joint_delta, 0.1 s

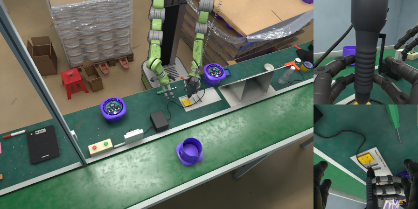R joints 25 32 24 53 164 132 -37, 638 -316 160, 24 46 -86, -89 46 0, 126, tips 18 -74 147, 18 74 147, -18 74 147, -18 -74 147. L joints -29 30 -13 62 151 -18 -50, 681 -183 140, 79 -62 4, -62 -79 4, 48, tips 18 40 146, 18 -24 148, -18 -25 146, -18 19 146. Torso joints 675. Base. Camera 1423 -847 1400, -47 27 -84, 38 92 8

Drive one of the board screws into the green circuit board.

R500504491504502497501500t500500500i500500500m500500500r500500500 L500503499495504498496485i500515496m500547472r500451466 T506 B500500500
